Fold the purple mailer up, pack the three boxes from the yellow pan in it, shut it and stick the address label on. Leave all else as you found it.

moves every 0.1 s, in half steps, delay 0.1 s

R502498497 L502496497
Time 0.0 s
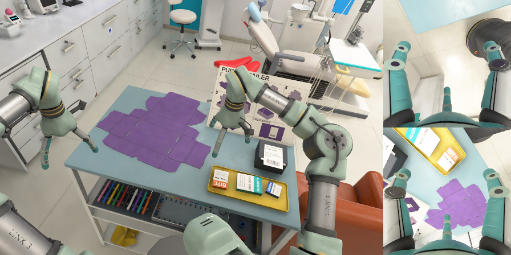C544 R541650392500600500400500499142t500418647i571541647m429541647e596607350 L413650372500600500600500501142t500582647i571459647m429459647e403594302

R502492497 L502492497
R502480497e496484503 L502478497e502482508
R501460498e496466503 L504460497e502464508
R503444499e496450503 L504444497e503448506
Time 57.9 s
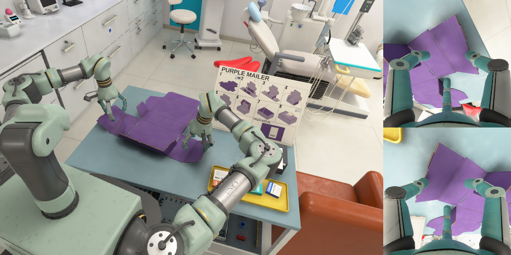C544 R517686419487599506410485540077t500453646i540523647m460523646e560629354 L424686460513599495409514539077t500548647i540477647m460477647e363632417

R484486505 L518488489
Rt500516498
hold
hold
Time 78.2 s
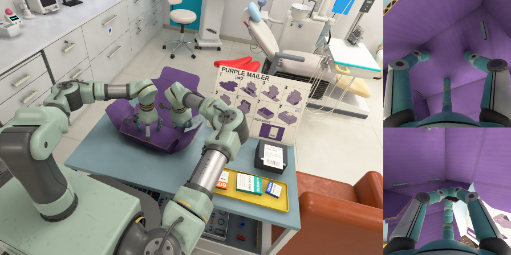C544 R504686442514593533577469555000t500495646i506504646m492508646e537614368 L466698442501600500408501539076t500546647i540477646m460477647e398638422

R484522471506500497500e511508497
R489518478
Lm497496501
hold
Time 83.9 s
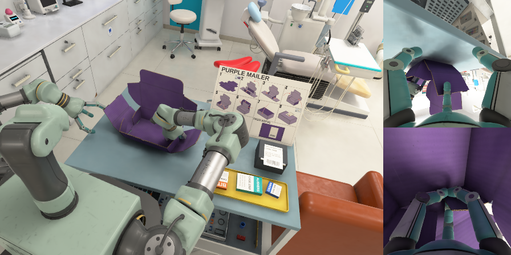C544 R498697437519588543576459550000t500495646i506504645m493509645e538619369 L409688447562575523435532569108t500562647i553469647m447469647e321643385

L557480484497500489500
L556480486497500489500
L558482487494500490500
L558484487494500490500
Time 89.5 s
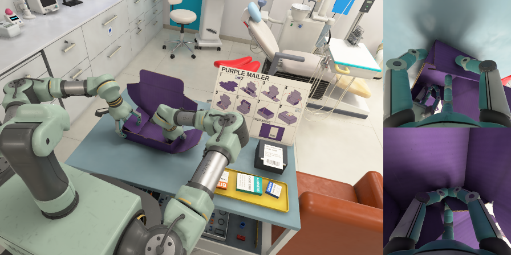C544 R498697437519588543576459551000t500495646i506504646m492509646e537619369 L445688440522597514434504575058t500526645i544476646m469486646e363634417

Li494501500m509501498
Li495501500
hold
Lm508502499
hold
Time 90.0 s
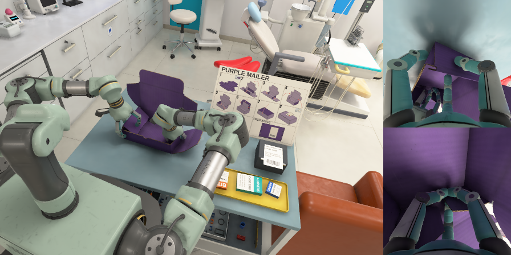C544 R498697437519588543576459551000t500495646i506504646m492509646e537619369 L445688440520597515434502575056t500525645i543476646m470485646e364634417

R501502498
R501510498
R501520498
R501526498
R502528497
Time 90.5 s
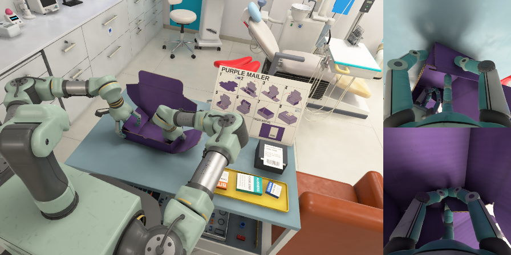C544 R498698437519588544576459550000t500496645i506505646m492510646e537620370 L445688440520597515434502575055t500525645i542476646m471485646e364634417

R504528497m510489493
hold
Rt500506497
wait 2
L500500496495500504500
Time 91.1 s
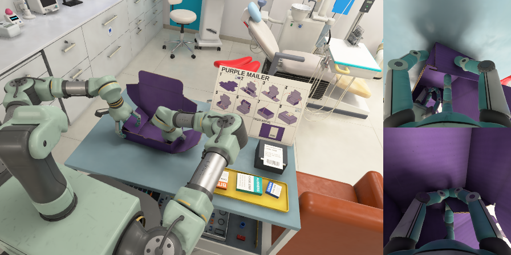C544 R498699437519588544576458550000t500497644i506506646m492511646e537620370 L444688439520597515434502575055t500525645i542476646m471485646e364634417

L500500491492498510500
L500500488490498513500
L501500487490498513500
L498502487490500513500
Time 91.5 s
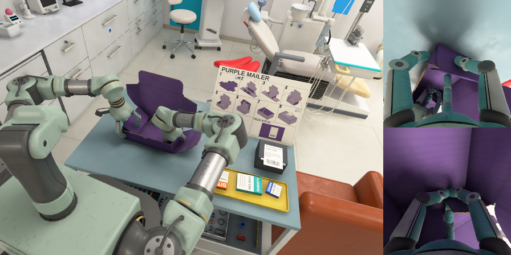C544 R498699437519588544576458550000t500498644i506506646m492511646e537620370 L444688438515598511433501574054t500526645i540477646m471485646e367632418

L498506487493498512500
L497512489498498508500
L499520490504498505500
L498526492507500504500
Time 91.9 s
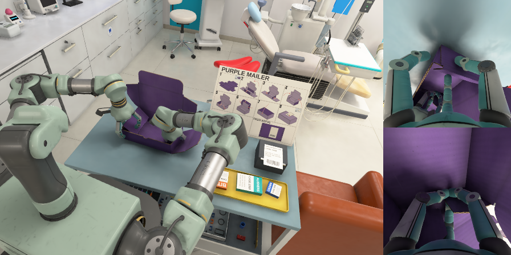C544 R498699437519588544576458550000t500497644i506506646m492511646e537620370 L444688437511599511432499574054t500526646i539477646m469485646e369631418

L498530492507500504500
L498528495504500505500
L497524496
hold
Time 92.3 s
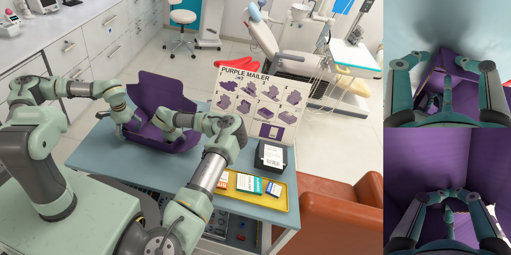C544 R498699437519588544576458550000t500497644i506506646m492511646e537621370 L444690436511598517433495574056t500527646i539477646m469484646e368632418

hold
hold
L497520501
hold
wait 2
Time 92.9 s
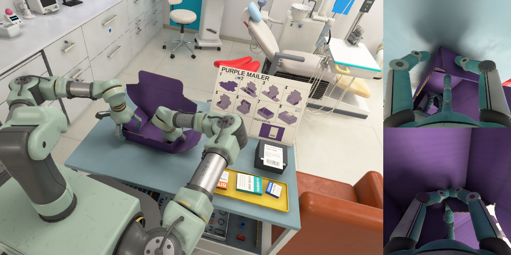C544 R498699437519588544576458550000t500497644i506506646m492511646e537621370 L444690437511598517433495574055t500526645i539477646m469483646e368632418

L495522497496498507500
L492524493497498510500
L489524491499498511500
L488524489499500511500
L485524489
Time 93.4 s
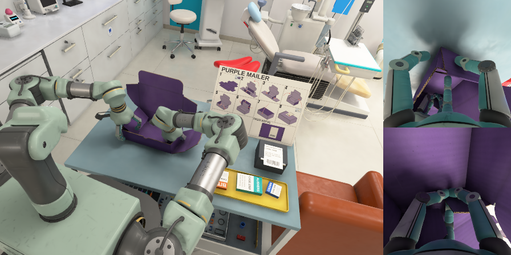C544 R498699437519588544576458550000t500497644i506506646m492511646e537621370 L444690436510598519433492574057t500526645i539477646m466483646e368632418

L484524489498498508500
L483522490
L483522490498498508500
L483522490
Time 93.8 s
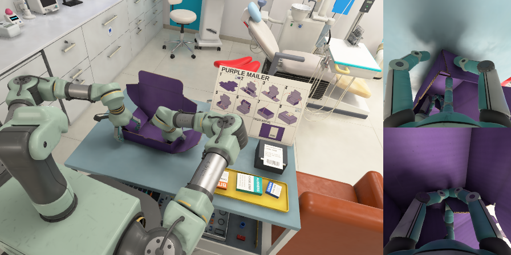C544 R498699437519588544576458550000t500497644i506506646m492511646e537621370 L442691434510597521433491574059t500523645i539477646m459483647e367632418

L483522490
hold
hold
hold
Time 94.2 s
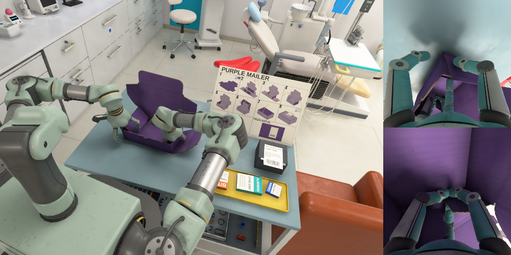C544 R498699437519588544576458550000t500497644i506506646m492511646e537621370 L441691434510597522433490574061t500523645i539477646m456483647e366632418

hold
Lm523505497
R499500502500500500500 L499500502500500500500
hold
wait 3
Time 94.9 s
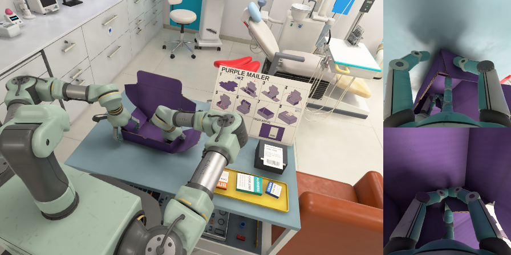C544 R497698437519588544576458550000t500496645i506505646m492510646e537620370 L442690435511597522433491574057t500523645i539477646m463482647e365632417

R507516495497500501500
R510526494496502500500
R511526492
R513526493496502500500
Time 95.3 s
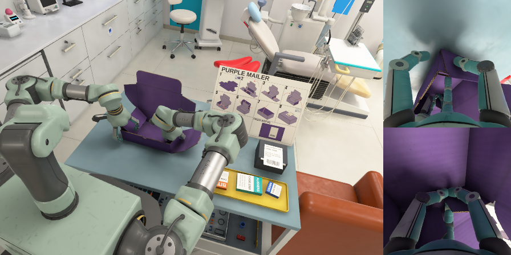C544 R497698437519588544576458551000t500497645i506505646m492510646e537620370 L441690434511597522433491574057t500523645i539477646m464482647e365632417

hold
hold
hold
L493512492493498508500
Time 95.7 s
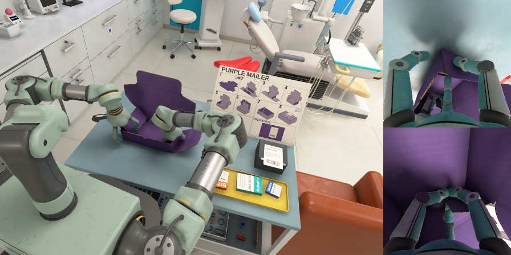C544 R497698437518588544575458551000t500497645i506506646m492510646e537620370 L441690434511597522433491574057t500523645i539477646m464482647e365632417

L489518487491496511500
L489518487
L490518490495498509500
hold
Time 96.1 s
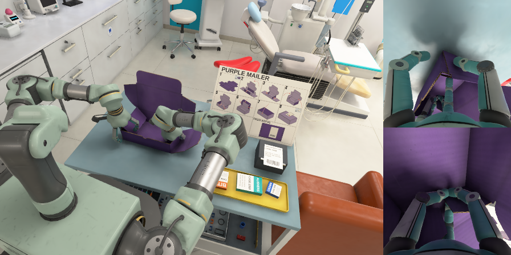C544 R497698437518588544575459551000t500497645i506505646m492510646e537620370 L441691433508597521433490573059t500523645i539477646m460484647e366631418

hold
hold
L493514496491498500500
L493514496490498494500
L493514496490498492500
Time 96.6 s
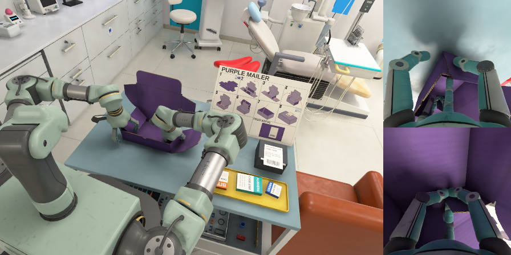C544 R497698437518588544576459551000t500497645i506505646m492510646e537620370 L441691433510597520433492574059t500523645i539477646m459484647e364633417

L493512496
L496512495496498507500
L496512495498498515500
L496512495499500518500
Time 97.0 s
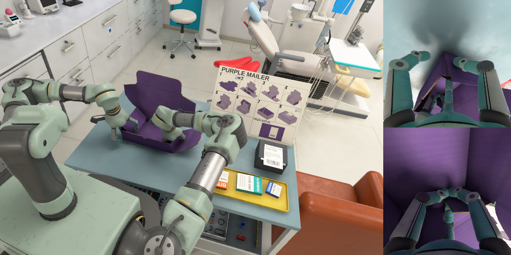C544 R497698437518588544575459551000t500497645i506505646m492510646e537620370 L441691433513597519432495573059t500523645i539477646m459483647e364633417

hold
hold
L493514496496498507500
hold
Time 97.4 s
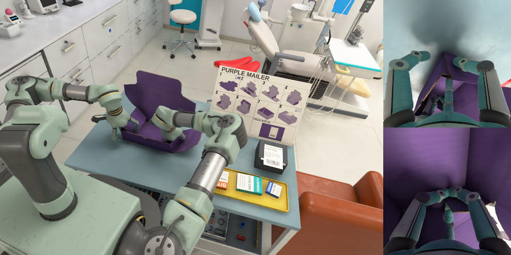C544 R497698437518588544576459551000t500497645i506505646m492510646e537620370 L441691433509598520433491574059t500523645i539477646m459483647e366632417

hold
R503500499500500500500 L503498499500500500500
hold
hold
L497502496
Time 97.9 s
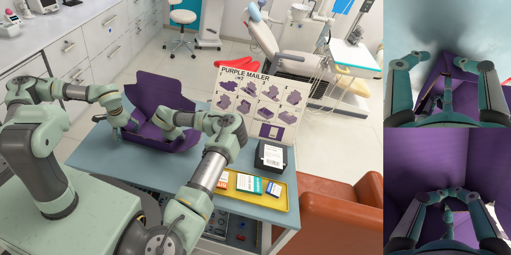C544 R497698438518588544575459551000t500496645i506505646m492509646e537620370 L441691433510597521433491574056t500523645i539477646m465482647e365632417

Lt500499500
R502506497
R506516494497502501500
R508526493496504500500
R510526494
hold
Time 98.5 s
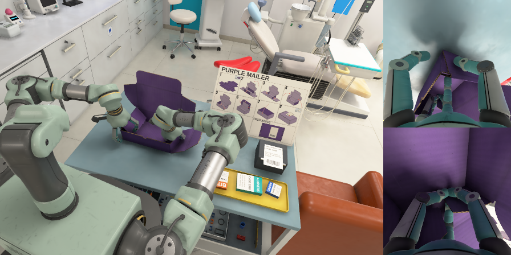C544 R497698437519588544576459550000t500497645i506505646m492510646e536620370 L441690433510597521433491574056t500524645i539477646m465482647e365632417

hold
L495510497497498505500
R510524494 L490516497495498509500
L489518496
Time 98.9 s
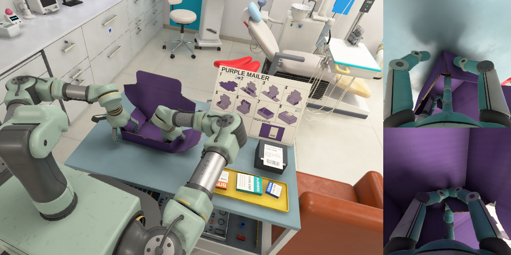C544 R497698437519588544576459550000t500497644i506505646m492510646e536620370 L441691433509597521433491574056t500523645i539477646m465482647e366632417

L490516497496498507500
hold
hold
hold
L494514499493498501500
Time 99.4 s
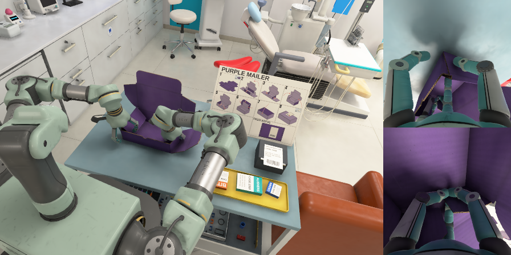C544 R497699437519588544576458550000t500497644i506505646m492510646e536620370 L440691433509597521433490574057t500523645i539477646m463482647e366632417

L492514498491498495500
L492514498491498495500
L494512499
L495510497496498503500
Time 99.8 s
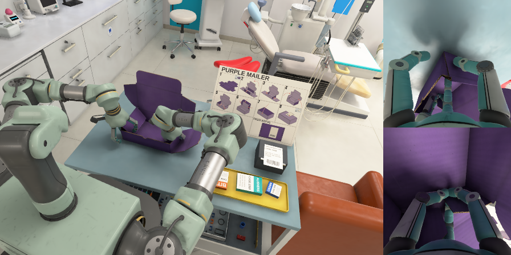C544 R497699437519588544576458550000t500497644i506506646m492510645e536620370 L440691433514597518433496574057t500523645i539477646m463482647e363634417

hold
L495510497
R503500499500500500500 L503498499500500500500
hold
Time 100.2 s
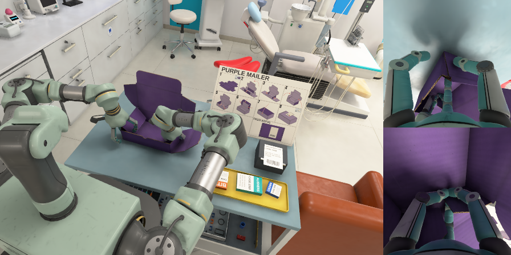C544 R497698437519588544576458550000t500496645i506505646m492510646e536620370 L440691433514597518433496574057t500523645i539477646m464482647e363634416

hold
R501502498 L497500496
hold
R502504497
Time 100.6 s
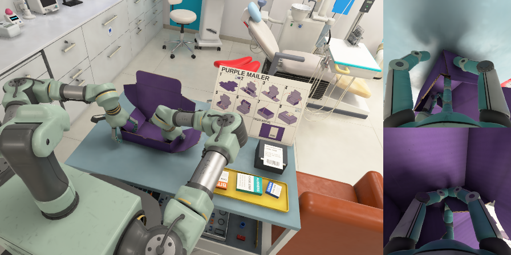C544 R497698438519588544576458550000t500496645i506505646m492509646e536620370 L441691433514597519433496574055t500523645i539477646m467482647e362634416

R506516494497502501500
R509526491
R512526491496502500500
hold
hold
